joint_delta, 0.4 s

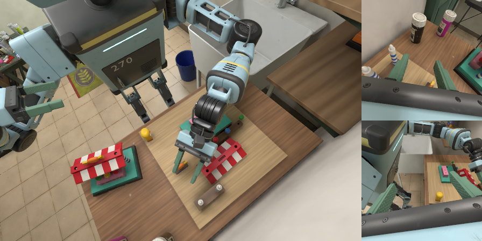R joints 44 58 25 130 -38 90 -39, 267 -258 351, -5 92 -38, 96 14 22, 110. L joints 101 21 -83 86 -102 35 3, 610 -73 161, 40 -75 -53, -88 -47 0, 53. Torso joints 453. Base. Camera 710 -67 682, -44 14 -89, 53 84 -13

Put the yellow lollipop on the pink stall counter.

L501546485598353554695500
